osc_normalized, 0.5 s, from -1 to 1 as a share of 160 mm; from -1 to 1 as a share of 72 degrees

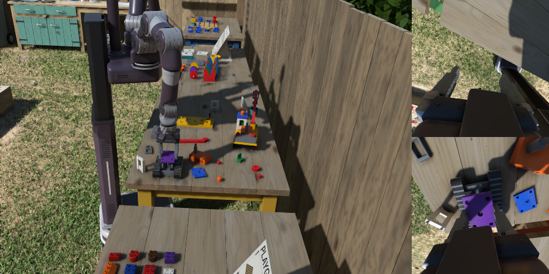R 113 -448 874, -1 1 -100, 96 -27 -1, 57. L 208 514 1071, 0 0 -100, 0 -100 0, 94. Base. Camera -118 -1798 1677, 25 85 -46, 96 -26 4

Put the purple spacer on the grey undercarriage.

[-0.002, 0.005, -0.066, 0.000, 0.000, 0.000, -0.01, 0.000, 0.000, 0.000, 0.000, 0.000, 0.000, -1.00, 0.000, 0.000, 0.000]
